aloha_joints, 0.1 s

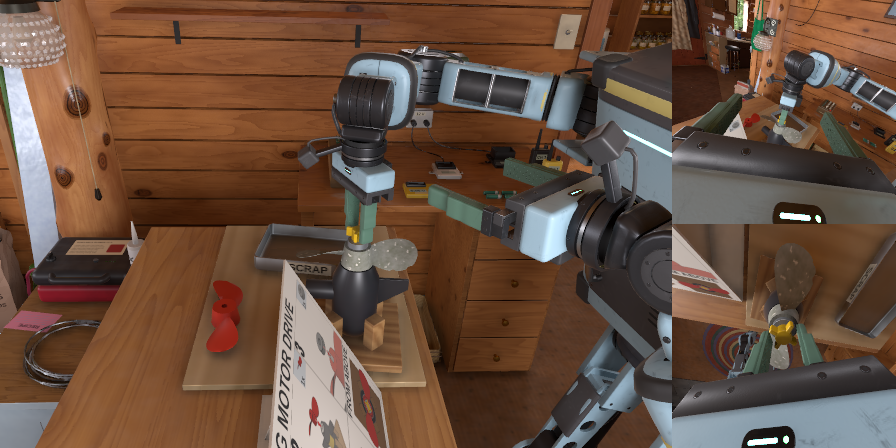R joints 106 36 -86 97 94 -96 -135, 481 -174 241, 0 0 -100, 27 -96 0, 35. L joints 54 30 -18 132 -106 58 2, 418 63 428, 41 -91 -7, -91 -41 2, 110. Torso joints 497. Camera 679 519 658, -20 -85 -49, -98 21 3
[0.934, 0.530, -0.317, 2.310, -1.843, 1.014, 0.035, 1.00, 1.847, 0.637, -1.502, 1.695, 1.632, -1.670, -2.349, 0.32, 0.497]

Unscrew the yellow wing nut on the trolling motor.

[0.935, 0.530, -0.317, 2.309, -1.842, 1.013, 0.035, 1.00, 1.850, 0.634, -1.504, 1.693, 1.631, -1.674, -2.342, 0.41, 0.497]
